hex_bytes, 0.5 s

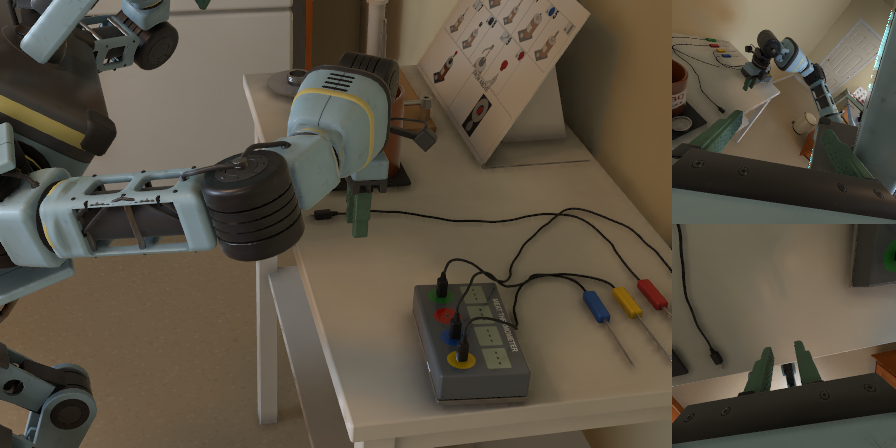R 51 787 1296, -2 100 -2, 20 -2 -98, 30. L -229 555 1549, 45 31 -84, -75 -38 -55, 110. Camera 864, 1 52 85, 100 -3 0

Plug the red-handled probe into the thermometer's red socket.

79436C8DB7F138479BBA9800800800800800800000
